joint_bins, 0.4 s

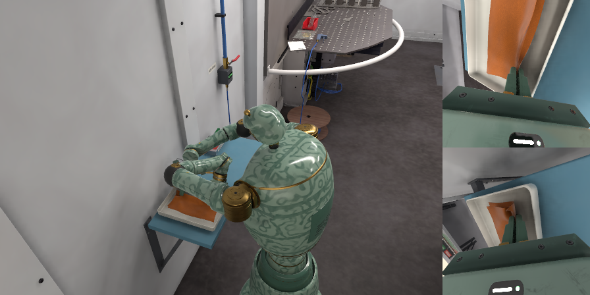R joints 93 -3 -105 60 -84 57 -158, 533 142 827, -5 51 -86, 26 -82 -51, 3. L joints 98 8 -112 106 -133 122 -106, 367 92 826, -6 50 -86, 26 -83 -50, 3. Torso joints 261. Base. Camera -419 832 2017, 54 -57 -62, -76 -65 -6

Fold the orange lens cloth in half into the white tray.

129 128 128 129 128 129 128 37 129 128 129 128 129 129 128 39 128 128 128 128
